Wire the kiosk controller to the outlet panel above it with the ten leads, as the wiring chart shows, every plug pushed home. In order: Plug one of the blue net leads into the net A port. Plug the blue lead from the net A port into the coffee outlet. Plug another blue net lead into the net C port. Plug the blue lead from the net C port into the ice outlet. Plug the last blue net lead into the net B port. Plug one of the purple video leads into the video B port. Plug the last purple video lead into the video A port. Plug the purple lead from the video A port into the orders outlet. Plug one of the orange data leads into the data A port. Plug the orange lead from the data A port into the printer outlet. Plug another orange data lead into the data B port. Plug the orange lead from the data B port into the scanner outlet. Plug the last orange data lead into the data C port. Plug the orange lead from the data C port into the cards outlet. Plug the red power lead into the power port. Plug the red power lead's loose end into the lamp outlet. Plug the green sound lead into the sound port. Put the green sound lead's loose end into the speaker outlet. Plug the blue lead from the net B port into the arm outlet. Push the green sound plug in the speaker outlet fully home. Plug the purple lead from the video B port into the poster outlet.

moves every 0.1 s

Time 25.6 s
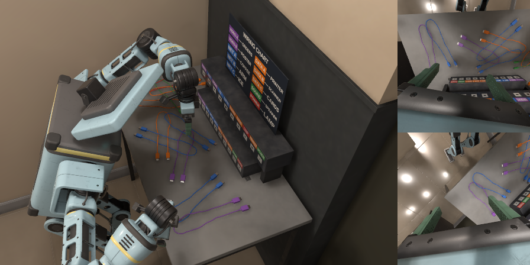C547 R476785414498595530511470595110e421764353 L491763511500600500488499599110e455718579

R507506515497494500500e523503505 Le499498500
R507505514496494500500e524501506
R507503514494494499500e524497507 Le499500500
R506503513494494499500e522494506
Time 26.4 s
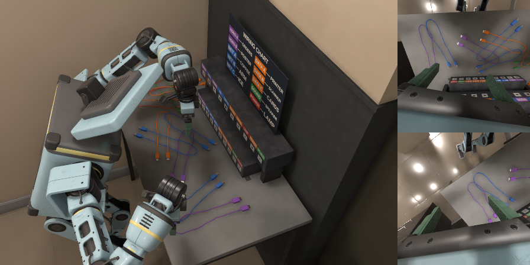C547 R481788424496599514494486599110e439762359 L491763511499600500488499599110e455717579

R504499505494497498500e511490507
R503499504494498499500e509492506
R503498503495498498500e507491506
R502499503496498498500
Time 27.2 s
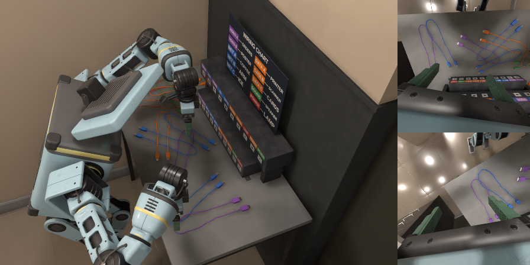C547 R483787426500600500489500599110e445755363 L491762512500600500488500599110e455718579

hold
hold
hold
hold
L500500499
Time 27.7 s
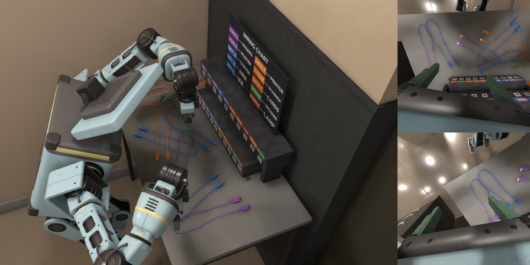C547 R483787427500600500489500599110e445755363 L491763512500600500488500599110e455718579

L499500497498499501500
L497501494496497502500
L496501491494495502500
L494501488492494503500e499499502
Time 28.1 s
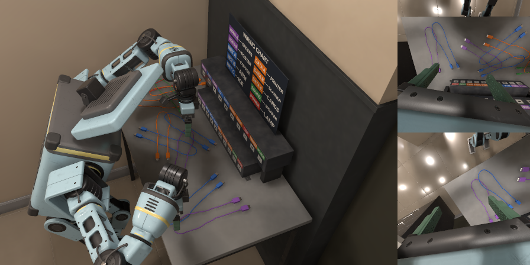C547 R483787427500600500489500599110e445755363 L490763508497600493482506598110e456719579

L492500484490493505500e499500503
L491498481489491507500e500502504
L490497478487489508500e501503505
L489494475485487510500e500503506
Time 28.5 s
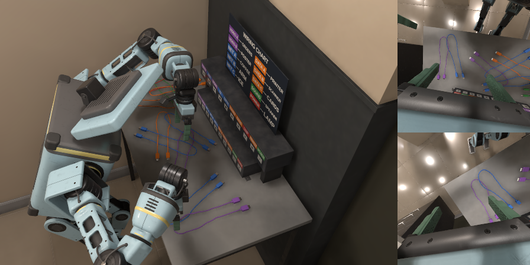C547 R483787427500600500489500599110e445755363 L486762499489596475467520592110e456719581

R500500500 L487491473483485512500e501505507
L487488472482482515500e501505508
L488483471482481517500e501505508
L489479470481480520500e501506508
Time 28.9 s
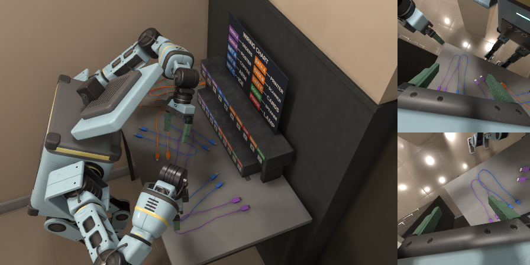C547 R483787427500600500489500599110e445755363 L481757489480584450442531575110e456721583

L491474470481478524500e501507509
L494469472481476527500e501507510
L498465475480476530500e501507511
L503462479480476534500e501508511
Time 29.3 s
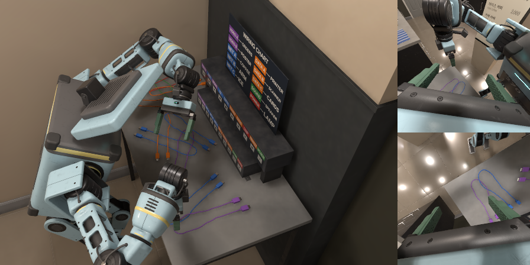C547 R483787427500600500489500599110e445755363 L478742475475552418408513536110e456723587

L509460483481475537500e501508510
L516458487481475540500e500508511
L522460493481475543500
L529464499481476546500
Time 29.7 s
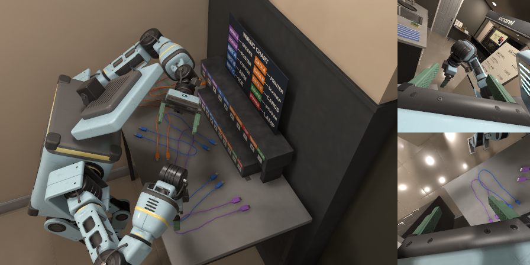C547 R483787427500600500489500599110e445755363 L486724470490514402410457503110e456726592

L536468505481477548500
L540475511481478548500
L544483517482478549500
L546492522482478550500
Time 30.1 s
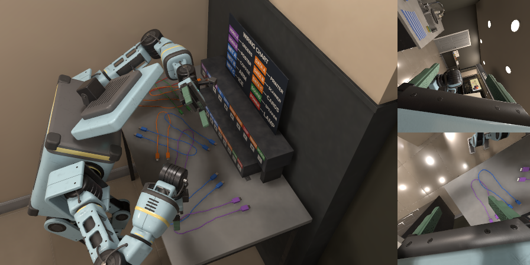C547 R483787427500600500489500599110e445755363 L504715476523491403463407499110e456730596

L546502526481478549500
L544513529482478548500
L540522532483479548500
L534529534483478546500
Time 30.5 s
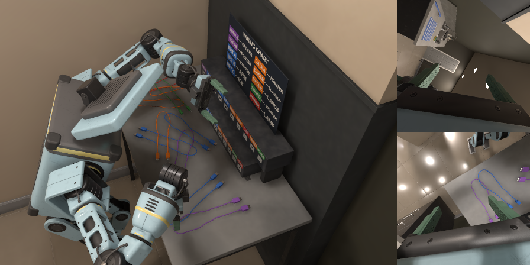C547 R483787427500600500489500599110e445755363 L523721489558498419531408525110e455733601

R500500500 L528538536484477545500
L521544536486478544500
L513547536487478542500
L505549536489477540500
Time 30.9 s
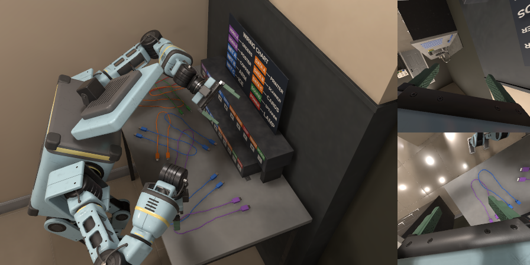C547 R483787427500600500489500599110e445755363 L530741505575528440565451558110e454737605

L496550535491477539500
L488550533493477538500
L481549532494478536500
L476544531496478533500e498506506
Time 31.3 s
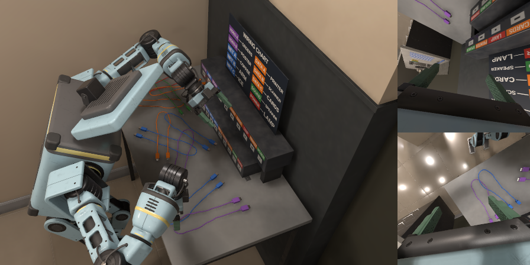C547 R483787427500600500489500599110e445755363 L524762519567563460555494583110e453739609

L472540530498479531500e499507505
L468536527500481529500e498505505
L467531526502482527500e497504506
L466526524503483525500e498503504
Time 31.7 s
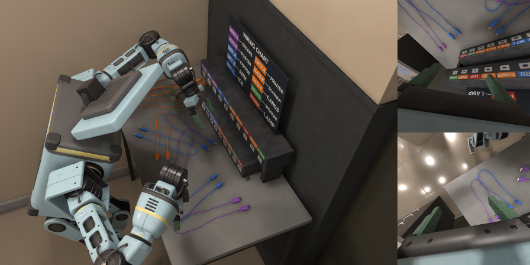C547 R483787427500600500489500599110e445755363 L510777531543587477527512596110e452742612

L466522523504484522500e498505505
L467518521504486520500
L470513519505488518500
L472509517505490516500
